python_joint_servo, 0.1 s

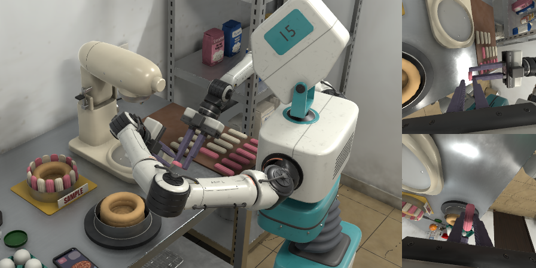R joints 104 32 -99 117 -84 39 1, 402 82 124, 13 69 -72, -99 12 -6, 24. L joints 123 59 -114 103 -35 72 23, 410 149 177, -13 -65 -75, -14 -73 67, 20. Torso joints 350. Camera -344 1414 1204, 38 -75 -54, -88 -47 3
right.servo_j([1.821, 0.562, -1.724, 2.045, -1.471, 0.689, 0.024])
right.gripper.move(0.024)
left.servo_j([2.138, 1.025, -1.998, 1.789, -0.616, 1.249, 0.401])
left.gripper.move(0.020)
torso.move(0.350)

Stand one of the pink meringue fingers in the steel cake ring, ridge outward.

right.servo_j([1.843, 0.512, -1.719, 2.022, -1.481, 0.638, 0.161])
right.gripper.move(0.023)
left.servo_j([2.140, 1.025, -1.997, 1.788, -0.615, 1.251, 0.402])
torso.move(0.349)
